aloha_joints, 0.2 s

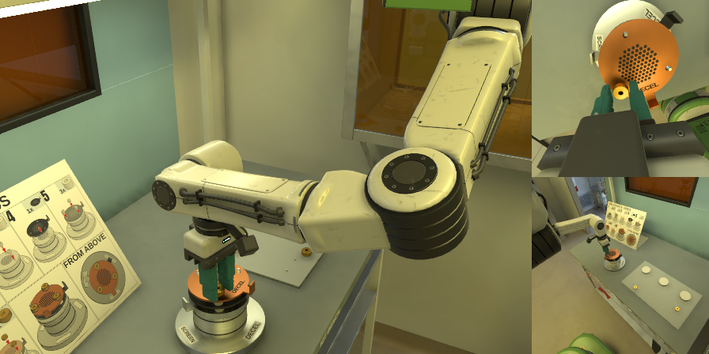R joints -85 67 103 98 -65 -81 4, 694 208 129, 0 0 -100, -37 -93 0, 28. Torso joints 551. Base. Camera 397 835 688, 29 -85 -45, -95 -32 0
[-1.486, 1.166, 1.795, 1.708, -1.134, -1.422, 0.076, 0.29, 0.551, 0.000, 0.000, 0.000]

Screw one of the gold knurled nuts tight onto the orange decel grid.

[-1.509, 1.093, 1.734, 1.712, -1.074, -1.492, -0.365, 0.29, 0.551, 0.000, 0.000, 0.000]
